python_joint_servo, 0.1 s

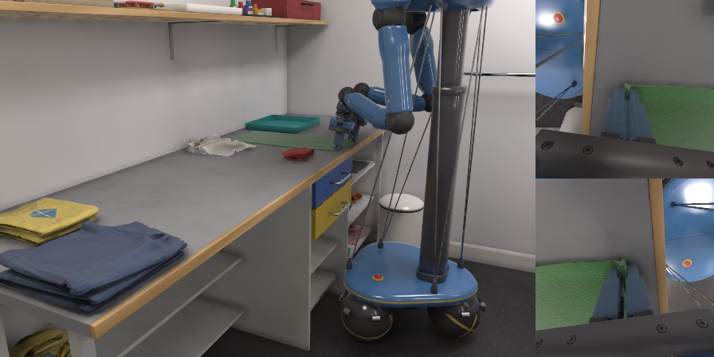R joints -28 -23 129 -4 -98 -63, 301 -119 815, 16 0 -99, -99 0 -16, 10. L joints -35 -20 127 -5 -99 -56, 301 86 817, 17 0 -99, 99 0 17, 4. Torso joints 669. Base. Camera -341 1951 1273, 45 -85 -29, -89 -46 -2
right.servo_j([-0.481, -0.397, 2.245, -0.074, -1.707, -1.102])
right.gripper.move(0.010)
left.servo_j([-0.611, -0.349, 2.217, -0.093, -1.728, -0.982])
left.gripper.move(0.004)
torso.move(0.669)
base.move(0.000, 0.000, 0.000)

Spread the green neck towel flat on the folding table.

right.servo_j([-0.465, -0.378, 2.231, -0.052, -1.750, -1.115])
right.gripper.move(0.036)
left.servo_j([-0.591, -0.330, 2.197, -0.062, -1.769, -0.996])
left.gripper.move(0.027)
